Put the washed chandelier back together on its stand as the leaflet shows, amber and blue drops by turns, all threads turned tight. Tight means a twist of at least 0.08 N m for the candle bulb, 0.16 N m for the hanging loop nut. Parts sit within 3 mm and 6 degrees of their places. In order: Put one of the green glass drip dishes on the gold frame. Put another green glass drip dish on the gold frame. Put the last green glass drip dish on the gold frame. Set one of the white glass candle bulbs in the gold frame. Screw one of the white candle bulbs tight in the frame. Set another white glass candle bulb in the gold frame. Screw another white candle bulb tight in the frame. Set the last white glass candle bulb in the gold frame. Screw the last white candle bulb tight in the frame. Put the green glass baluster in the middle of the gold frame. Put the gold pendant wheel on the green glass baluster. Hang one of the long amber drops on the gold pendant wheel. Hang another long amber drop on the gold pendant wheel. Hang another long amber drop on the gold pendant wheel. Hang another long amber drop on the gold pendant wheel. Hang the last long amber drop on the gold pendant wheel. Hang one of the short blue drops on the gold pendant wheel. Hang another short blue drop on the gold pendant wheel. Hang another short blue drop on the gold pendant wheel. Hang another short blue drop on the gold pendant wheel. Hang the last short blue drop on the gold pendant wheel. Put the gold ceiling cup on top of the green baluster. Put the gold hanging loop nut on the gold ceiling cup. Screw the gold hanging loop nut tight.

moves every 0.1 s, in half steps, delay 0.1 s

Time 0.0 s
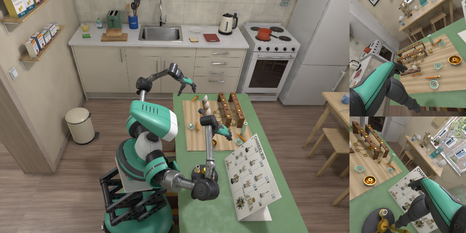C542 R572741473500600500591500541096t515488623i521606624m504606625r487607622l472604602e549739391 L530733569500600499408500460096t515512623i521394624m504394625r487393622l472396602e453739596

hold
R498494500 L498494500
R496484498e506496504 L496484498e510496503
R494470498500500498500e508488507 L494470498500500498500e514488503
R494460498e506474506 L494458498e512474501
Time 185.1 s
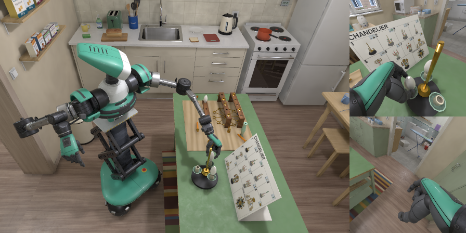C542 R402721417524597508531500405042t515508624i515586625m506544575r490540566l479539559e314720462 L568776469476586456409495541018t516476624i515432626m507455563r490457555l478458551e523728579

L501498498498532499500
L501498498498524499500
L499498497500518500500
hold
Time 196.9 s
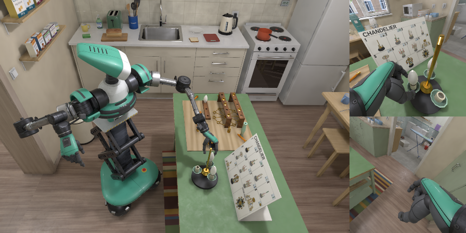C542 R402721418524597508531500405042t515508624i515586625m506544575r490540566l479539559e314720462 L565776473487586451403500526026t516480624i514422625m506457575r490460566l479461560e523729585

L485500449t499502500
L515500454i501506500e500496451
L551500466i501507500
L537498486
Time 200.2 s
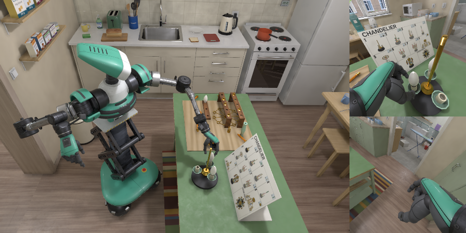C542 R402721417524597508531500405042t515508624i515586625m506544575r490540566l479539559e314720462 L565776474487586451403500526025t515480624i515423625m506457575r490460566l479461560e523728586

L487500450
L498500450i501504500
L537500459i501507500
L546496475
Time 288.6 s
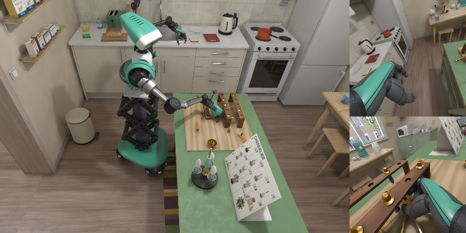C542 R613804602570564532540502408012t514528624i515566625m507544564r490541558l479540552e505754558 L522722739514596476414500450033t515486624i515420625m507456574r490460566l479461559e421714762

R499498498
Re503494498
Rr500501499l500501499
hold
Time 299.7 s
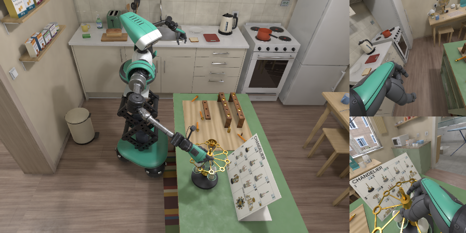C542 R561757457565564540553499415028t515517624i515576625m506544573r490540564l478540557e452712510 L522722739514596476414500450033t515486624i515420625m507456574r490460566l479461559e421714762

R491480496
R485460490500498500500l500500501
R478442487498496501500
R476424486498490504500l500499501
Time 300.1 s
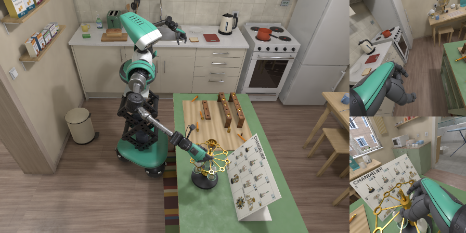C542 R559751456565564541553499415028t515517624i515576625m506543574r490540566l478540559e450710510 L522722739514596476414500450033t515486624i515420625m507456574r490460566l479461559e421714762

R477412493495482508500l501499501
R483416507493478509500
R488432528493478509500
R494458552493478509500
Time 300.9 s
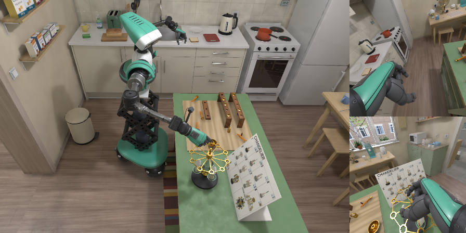C542 R554733469545574550575499433028t515517624i515576625m507543574r490540566l479539560e446706510 L522722739514596476414500450033t515486624i515420625m507456574r490460566l479461559e421714762

R506550605489464509500
R506556601489462509500
R506560596488464507500
R506564596490464506500
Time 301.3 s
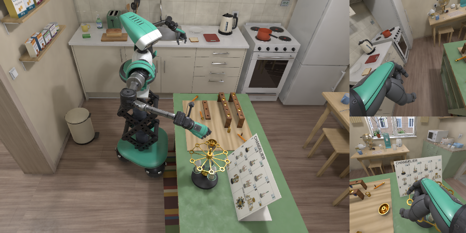C542 R555744493526582552590499456028t515517624i515576625m507543574r490540566l479539560e442705511 L522722739514596476414500450033t515486624i515420625m507456574r490460566l479461559e421714762

R506568596489464504500
R505570595490466503500
R504572593490468503500
R504572590490468503500
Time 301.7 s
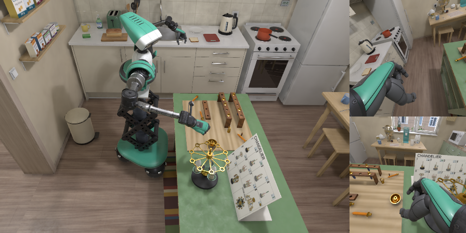C542 R555758512511586549598499479028t515517624i515576625m507543574r490540566l479539560e445707510 L522722739514596476414500450033t515486624i515420625m507456574r490460566l479461559e421714762

R503574589491470501500
R502578587493478500500
R501580585497488499500
R501580581
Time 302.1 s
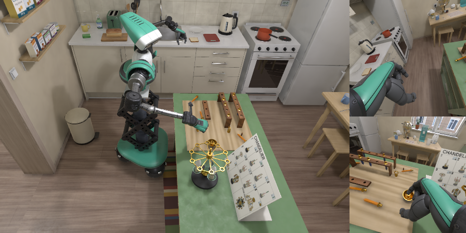C542 R556772528502589545600499496028t515517624i515576625m507543574r490540566l479539560e449710510 L522722739514596476414500450033t515486624i515420625m507456574r490460566l479461559e421714762

R501582576500500500500
R502578566
R500570556
R500556539
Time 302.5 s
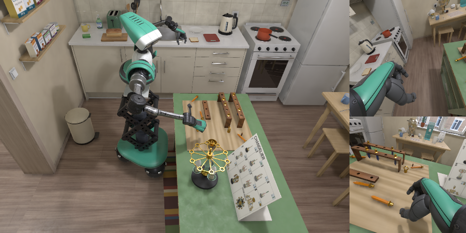C542 R556790545501589545600500498028t515517624i515576625m507543574r490540566l479539560e455716510 L522722740514596476414500450033t515486624i515420625m507456574r490460566l479461559e421714762

R501540525
R501524513
R500510507
hold
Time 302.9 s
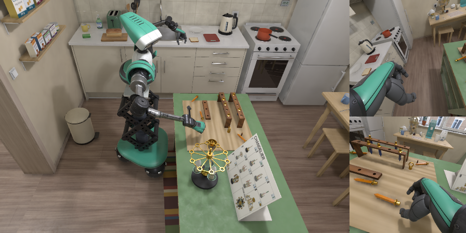C542 R556798550501589545600500498028t515517624i515576625m507543574r490540566l479539560e457718511 L522722739514596476414500450033t515486624i515420625m507456574r490460566l479461559e421714762

hold
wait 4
R501500497
hold
hold
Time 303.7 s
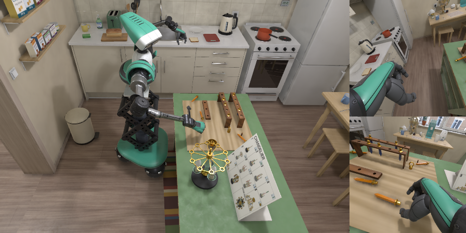C542 R556798550501589545600500498028t515517624i515576625m507543574r490540566l479539560e457718511 L522722740514596476414500450033t515486624i515420625m507456574r490460566l479461559e421714762

hold
R500510504t500505500i500495500
R501522509
R502534515503500501500t500505500i500495500
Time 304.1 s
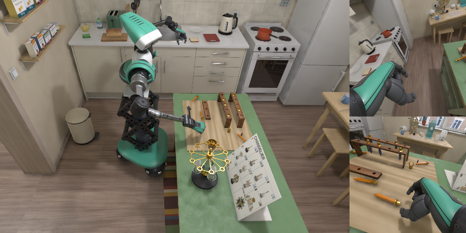C542 R556800550501589545600500498023t515520624i515573625m507543574r490540566l479539560e458719511 L522722740514596476414500450033t515486624i515420625m507456574r490460566l479461559e421714762

R502540520
R502540520t501508499i501492499m500500498r500500498l500500498
R501536518t500501500i500498500m499500500r500501500l500500499
R501528513t500505499i500494499m500500499r500500499
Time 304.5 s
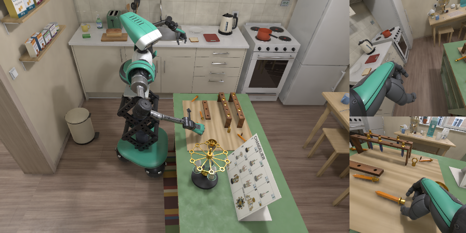C542 R557808554501589546600500498014t516526624i516567625m506543573r490540565l479539558e461724512 L522722739514596476414500450033t515486624i515420625m507456574r490460566l479461559e421714762

R499520510t499497500i499503500m500500501r500500501l500500501
R500510504
hold
R500500500
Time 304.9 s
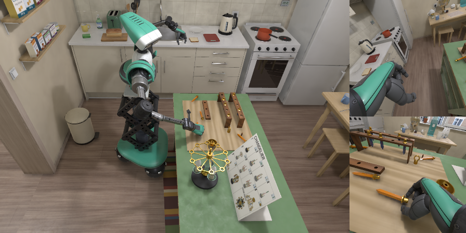C542 R557811556501589546600500498018t515523624i515570625m506543574r490540566l479539559e462725512 L522722739514596476414500450033t515486624i515420625m507456574r490460566l479461559e421714762

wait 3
Rt500504500i500496500
hold
Rt500504500i500496500
Rt500503500i500496500
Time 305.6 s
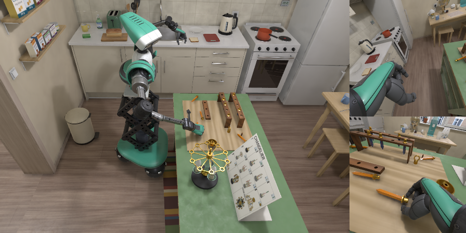C542 R557811556501589546600500498014t515526624i515567625m506543574r490540566l479539559e462725512 L522722739514596476414500450033t515486624i515420625m507456574r490460566l479461559e421714762

Rt500503500i500496500
Rt500503500i500496500
Rt500503500i500496500
Rt500503500i500496500
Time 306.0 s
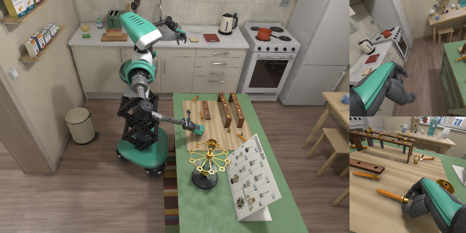C542 R557811556501589546600500498008t515530624i515563625m506543574r490540566l479539559e462725512 L522722739514596476414500450033t515486624i515420625m507456574r490460566l479461559e421714762

Rt500503500i501496500
Rt500503500i501495500
Rt500503500i501495500
Rt500499500i500499500
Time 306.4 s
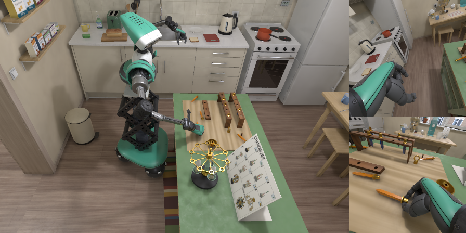C542 R557811556501589546600500498003t515532624i516559626m506543574r490540566l479539559e462725512 L522722739514596476414500450033t515486624i515420625m507456574r490460566l479461559e421714762

Rt501506498i501494497m500500499r500500499l500500499
Rt501513496i502488495m500500497r500500497l500500497
Rt502517494i503485493l501500497
Ri502486495m500500497r500500497
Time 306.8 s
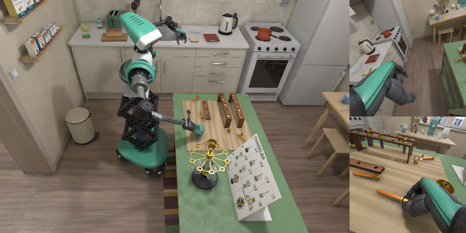C542 R557811556501589546600500498001t515534624i516557625m506543572r490540564l479539558e462725512 L522722739514596476414500450033t515486624i515420625m507456574r490460566l479461559e421714762

Ri502485494m500500497r500500497l501501498
Rt501515495m500500497l501500498
R500498500498500501500t501514496m500500497r500500497l500500498
R501494502494500501500m500500497r500500497l500500498
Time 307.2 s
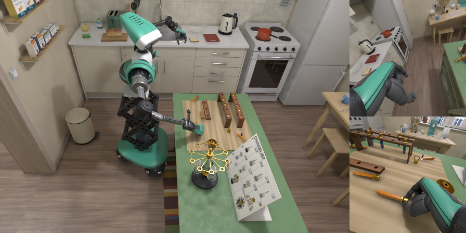C542 R557811556501589546600500498001t515535623i516557625m507544569r490540561l479540555e462725512 L522722739514596476414500450033t515486624i515420625m507456574r490460566l479461559e421714762

R499488503489498502500
R499486503486498499500m500500497r500501497l500501498
R499484505484500500500
R500480507479500501500
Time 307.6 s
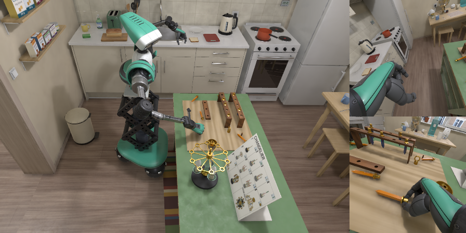C542 R557809556500591540600500498001t515535624i516557625m507544566r491540558l479540553e462724512 L522722739514596476414500450033t515486624i515420625m507456574r490460566l479461559e421714762

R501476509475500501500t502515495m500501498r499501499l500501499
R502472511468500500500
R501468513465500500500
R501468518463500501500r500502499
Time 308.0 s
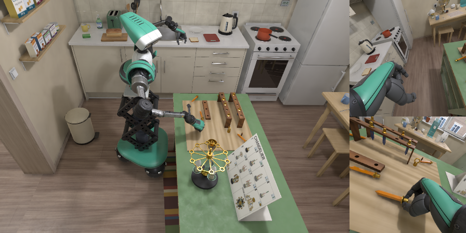C542 R557804557500598521600501498001t515535624i516557625m507545563r490541557l478541551e462723512 L522722739514596476414500450033t515486624i515420625m507456574r490460566l479461559e421714762

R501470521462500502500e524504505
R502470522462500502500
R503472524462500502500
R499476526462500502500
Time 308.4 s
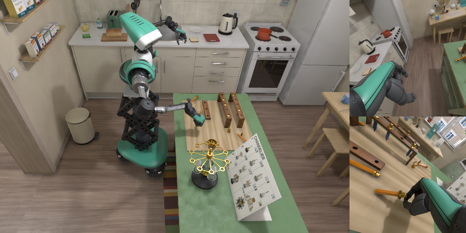C542 R557798560499600495600501498000t515540622i517550623m507545563r490543556l478541551e468725513 L522722739514596476414500450033t515486624i515420625m507456574r490460566l479461559e421714762

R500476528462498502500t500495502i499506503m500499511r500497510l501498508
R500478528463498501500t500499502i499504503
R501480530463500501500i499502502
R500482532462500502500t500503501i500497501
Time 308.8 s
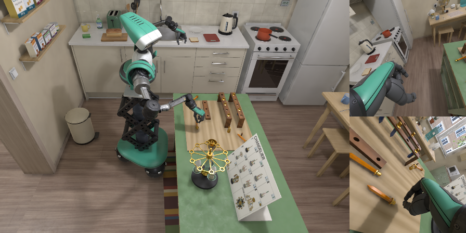C542 R557794564499596472600501498000t515538624i516554625m507543571r490540563l479539557e475728516 L522722739514596476414500449033t515486624i515420625m507456574r490460566l479461559e421714762

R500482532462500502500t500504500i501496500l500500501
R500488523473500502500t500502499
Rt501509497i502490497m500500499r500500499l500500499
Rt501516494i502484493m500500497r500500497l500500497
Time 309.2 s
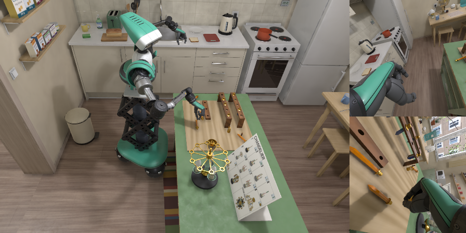C542 R557790569498586450600501497000t515540624i517552626m507544574r490540566l479539560e486734523 L522722740514596476414500450033t515486624i515420625m507456574r490460566l479461559e421714762

R499500498t501515495i502485494l501500497
R500496500502500499500t501512496i502489496l501500499
R499490503506500499500t501499499i500502499m500500501r500500501l500500501
R501488506512500500500t501484500i499516501m500500503r500500502l500500502
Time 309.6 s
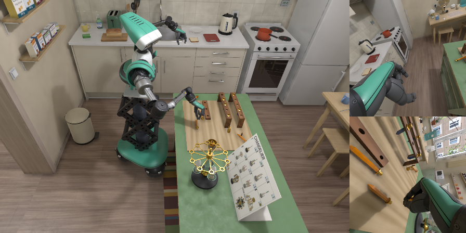C542 R557789569498587450600501497000t514542624i517552626m507544571r490540563l479539557e485734523 L522722739514596476414500450033t515486624i515420625m507456574r490460566l479461559e421714762

R502488511519500500500t501481500i499520501r500500502
R503494512525500499500i499517500r500500502l500500502
R500506512530500499500
R501518502534498499500
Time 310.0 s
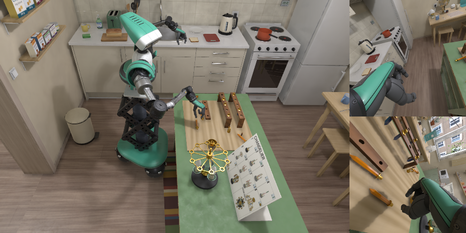C542 R557788572498593463600501498018t515524624i516570626m507544574r490540566l479539559e482732520 L522722740514596476414500450033t515486624i515420625m507456574r490460566l479461559e421714762

R499522491537498499500
R498520478538500501500
R498518473539500500500
R496514470538500498500t499501500
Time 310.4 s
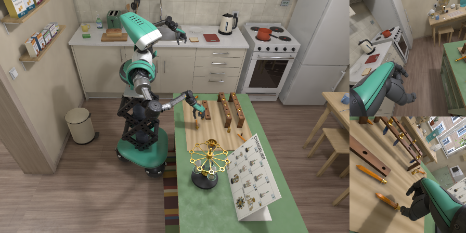C542 R557792571498599484600501499020t515522624i515571625m507544574r490540566l479539560e475729517 L522722740514596476414500450033t515486624i515420625m507456574r490460566l479461559e421714762

R496512470538500498500i500499500
R497512467537500499500
R497512467537498499500
R496512465537498499500
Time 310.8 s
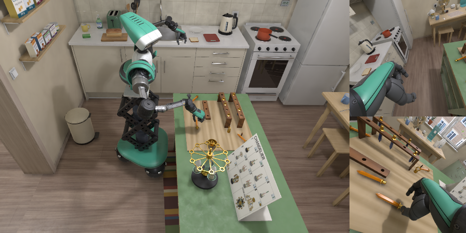C542 R556795566499599510600501499019t515523624i516571625m507544574r490540566l479539560e465724513 L522722740514596476414500450033t515486624i515420625m507456574r490460566l479461559e421714762

R496510465537500499500
R497508467532500500500
R499508470528500500500
R498508478521500499500
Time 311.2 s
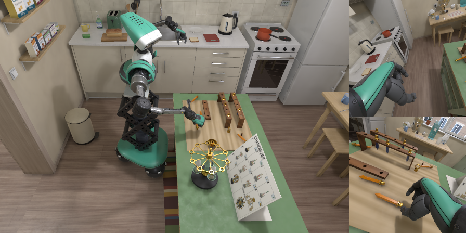C542 R556797560500593536600500500019t515523624i516570625m507544574r490540566l479539560e459720511 L522722739514596476414500450033t515486624i515420625m507456574r490460566l479461559e421714762

R500504484516500500500
R499502491509500499500
R498500497504500500500
hold
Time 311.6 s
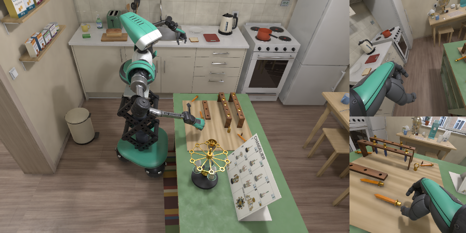C542 R556798557500589545600500500019t515523624i516570625m507544574r490540566l479539560e458719511 L522722739514596476414500450033t515486624i515420625m507456574r490460566l479461559e421714762

R500500500
hold
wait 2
R500510504
R499520510
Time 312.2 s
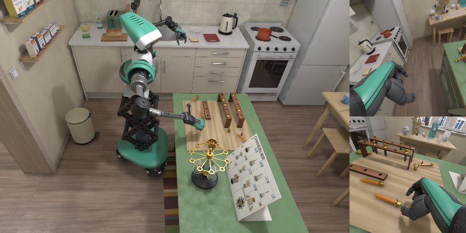C542 R556798557500589545600500500019t515523624i516570625m507544574r490540566l479539560e459720511 L522722739514596476414500450033t515486624i515420625m507456574r490460566l479461559e421714762

R499534514
R501542518
R501542518
R500536516
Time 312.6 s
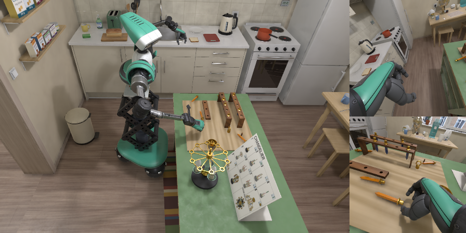C542 R556805560500589545600500500019t515523624i516570625m507544574r490540566l479539560e462724512 L522722739514596476414500450033t515486624i515420625m507456574r490460566l479461559e421714762

R499526514500500500500
R500518512
R500510504
hold
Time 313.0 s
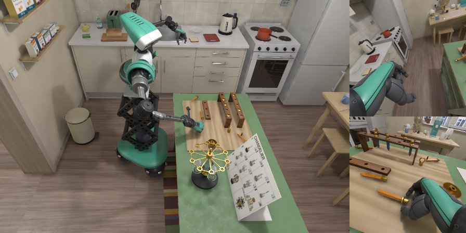C542 R556810563500589545600500500019t515523624i516570625m507544574r490540566l479539560e463726512 L522722739514596476414500450033t515486624i515420625m507456574r490460566l479461559e421714762

hold
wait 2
Rt500504500i499496500
hold
Ri500495500
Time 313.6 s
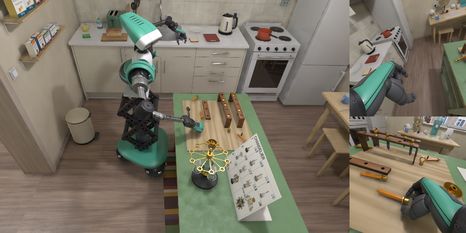C542 R556810563500589545600500500015t515526624i515568625m507544574r490540566l479539560e463726512 L522722739514596476414500450033t515486624i515420625m507456574r490460566l479461559e421714762

Rt500503500i500495500
Rt500503500i500495500
Ri500495500
Rt500503500i500495500
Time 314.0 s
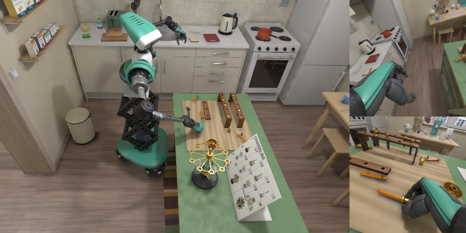C542 R556810563500589545600500500009t515529624i515562626m507544574r490540566l479539560e463726512 L522722739514596476414500450033t515486624i515420625m507456574r490460566l479461559e421714762

Rt500503500i501495500
Rt500503500i501494500
Rt500503500i501494500
Rt500499500i500498499
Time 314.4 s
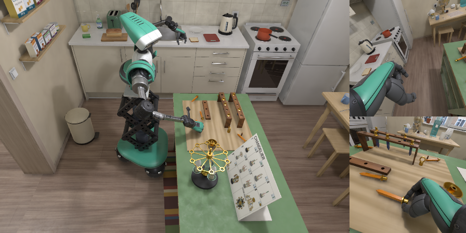C542 R556810563500589545600500500004t515531624i516558626m507544574r490540566l479539560e463726512 L522722739514596476414500450033t515486624i515420625m507456574r490460566l479461559e421714762

Rt501505499i501494498m500500499r500500499l500500499
Rt501511497i502489496m500500497r500500497l500500497
Rt501516495i502487495l501500497
Rt501509497i501492497m500500497r500500497
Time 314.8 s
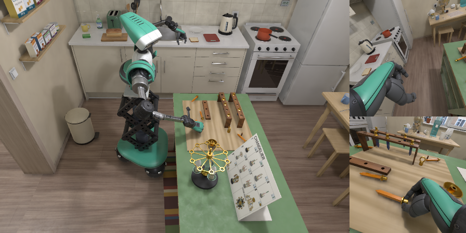C542 R556810563500589545600500500003t515532624i516556625m507544572r490540564l479539557e463726512 L522722739514596476414500450033t515486624i515420625m507456574r490460566l479461559e421714762

Rt501506498i501494498m500500497r500500497l501501498
R498498501498500501500m500500497l500500498
R498494501496500500500m500500497r500500497l500500498
R499490503490500499500m500500497r500500497l500500498
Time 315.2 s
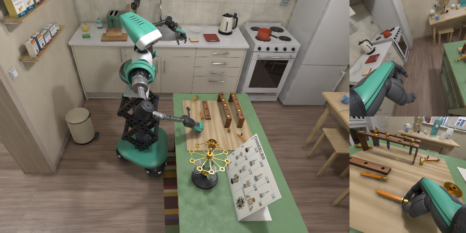C542 R556810563499590544600501500003t515532624i516556625m507544568r490540561l479539555e463726512 L522722739514596476414500450033t515486624i515420625m507456574r490460566l479461559e421714762

R499488503488500500500
R500484504484500500500m500500497r500501498l500501498
R500482504481500500500
R502478508477500500500
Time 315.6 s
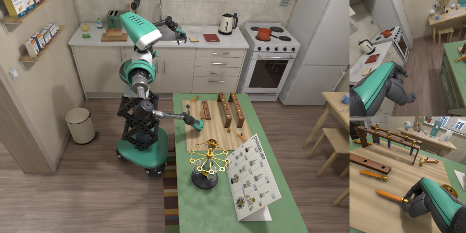C542 R556807563500594534600500500003t515532624i516556625m507544565r490540558l479540553e463725512 L522722739514596476414500450033t515486624i515420625m507456574r490460566l479461559e421714762

R501476509475500501500m500501499r499501499l500501499
R500476512475498501500
R499480510477498500500
R501484509481500500500r500502499
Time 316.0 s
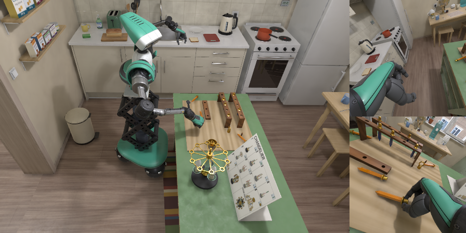C542 R556803565499598518600501501004t515532624i516556625m507545564r490541557l478541552e464725512 L522722740514596476414500450033t515486624i515420625m507456574r490460566l479461559e421714762

R501488506486500499500
R500492504
R498498501497500499500
hold
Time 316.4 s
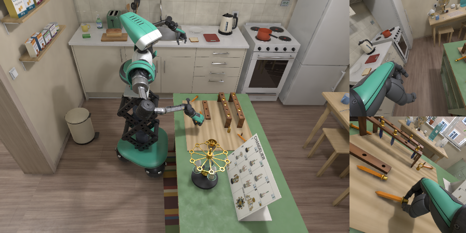C542 R556802565500599511600500500004t515532624i516556625m507545564r490543557l478541552e465725513 L522722739514596476414500450033t515486624i515420625m507456574r490460566l479461559e421714762

R500500500
hold
hold
R499496503494500501500
R500490507488500500500
